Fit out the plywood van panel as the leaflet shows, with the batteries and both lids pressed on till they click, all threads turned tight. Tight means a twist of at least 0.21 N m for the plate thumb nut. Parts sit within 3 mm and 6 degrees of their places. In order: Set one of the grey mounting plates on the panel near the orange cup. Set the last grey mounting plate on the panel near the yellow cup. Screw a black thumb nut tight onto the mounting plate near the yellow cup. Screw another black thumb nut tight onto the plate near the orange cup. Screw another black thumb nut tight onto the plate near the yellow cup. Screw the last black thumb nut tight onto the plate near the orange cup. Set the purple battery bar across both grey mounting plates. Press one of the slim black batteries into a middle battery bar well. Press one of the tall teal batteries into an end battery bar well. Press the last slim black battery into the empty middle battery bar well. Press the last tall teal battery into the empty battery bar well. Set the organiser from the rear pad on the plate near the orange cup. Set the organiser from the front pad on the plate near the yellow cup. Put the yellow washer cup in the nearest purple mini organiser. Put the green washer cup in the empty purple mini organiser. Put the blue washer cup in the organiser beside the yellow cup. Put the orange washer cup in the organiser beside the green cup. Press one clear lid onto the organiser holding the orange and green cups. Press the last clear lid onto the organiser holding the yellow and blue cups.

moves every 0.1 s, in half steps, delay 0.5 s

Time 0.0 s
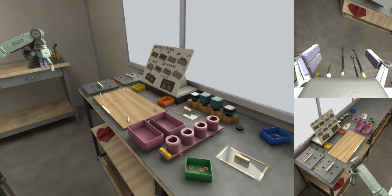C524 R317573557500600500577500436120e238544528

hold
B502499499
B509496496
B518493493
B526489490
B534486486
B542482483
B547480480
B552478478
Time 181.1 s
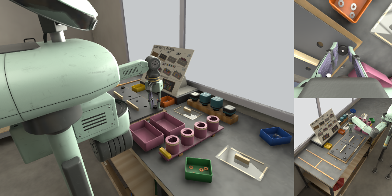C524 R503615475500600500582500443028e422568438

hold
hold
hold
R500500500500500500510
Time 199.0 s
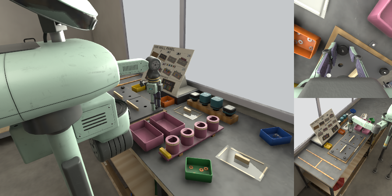C524 R503616475500600500456500410037e422555435

hold
hold
hold
R500500500500518500490
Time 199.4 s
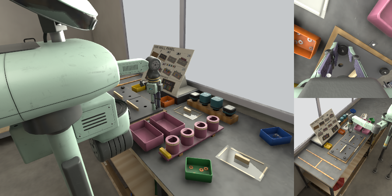C524 R503616475500600500456500410028e422555435

R500500500500560500500
R500500500500594500500
R500500500500608500500
R500500500500608500500e497532508
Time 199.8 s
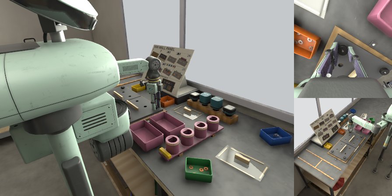C524 R503616475500600500456500410027e422555435

R500500500500608500500
R500500500500608500500
R500500500500612500500
R500500500500610500500
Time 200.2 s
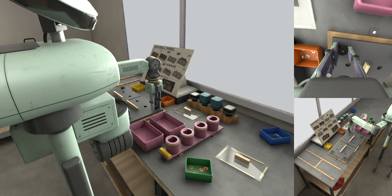C524 R503616475500600500413500451027e422559436

R500500500500610500500
R499500498500608500500
R499500498498610501500
R499500498498608501500
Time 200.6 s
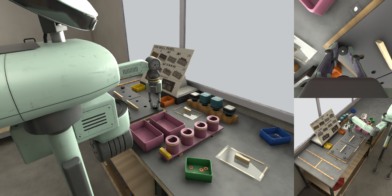C524 R503616475500600500405500531027e421565437

R499500498500610500500e499492498
R499500498500610500500
R499500498500608500500
R499500498500610500500
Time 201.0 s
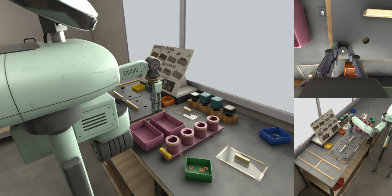C524 R503616475500600500468500595027e422569438

R499500498500608500500e499494498
R499500498500610500500e498484496
R497500499500610500500
R497500499500602500500
